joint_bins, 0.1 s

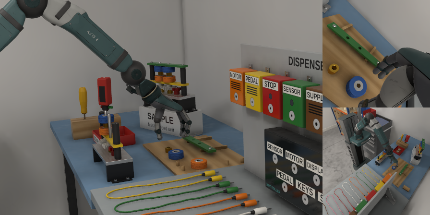R joints 5 39 97 7 0, 688 -44 912, 0 0 -100, 100 -9 0, 60, tips 15 10 125, 21 84 126, 4 84 126. Torso joints 625. Base. Camera 59 -1483 1320, 38 90 -20, 92 -40 -6

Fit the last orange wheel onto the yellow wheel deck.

135 133 120 130 128 159 128 128 128 128 128 128 128 128 128 128 128 128 128
